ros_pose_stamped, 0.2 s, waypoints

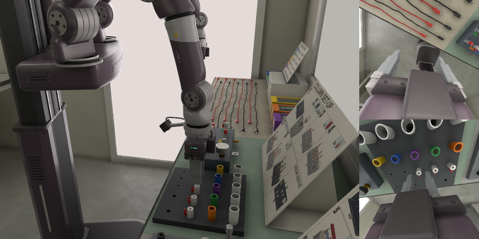R 378 -363 855, 1 0 -100, -28 -96 -1, 32. L 444 219 984, 0 0 -100, 0 -100 0, 94. Base. Camera 294 -1039 1297, 5 92 -38, 100 -6 -1
right_pose: {position: {x: 0.3781, y: -0.3632, z: 0.8547}, orientation: {x: -0.990, y: 0.140, z: -0.005, w: 0.002}}
right_gripper: {position: 0.0318}
left_pose: {position: {x: 0.4440, y: 0.2190, z: 0.9837}, orientation: {x: -1.000, y: 0.000, z: 0.001, w: 0.000}}
left_gripper: {position: 0.0940}
base: {forward: 0.0000, left: 0.0000, turn_left: 0.000}

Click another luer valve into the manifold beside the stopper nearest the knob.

right_pose: {position: {x: 0.3785, y: -0.3628, z: 0.8547}, orientation: {x: -0.990, y: 0.140, z: -0.005, w: 0.002}}
left_pose: {position: {x: 0.4439, y: 0.2188, z: 0.9837}, orientation: {x: -1.000, y: 0.000, z: 0.001, w: 0.000}}
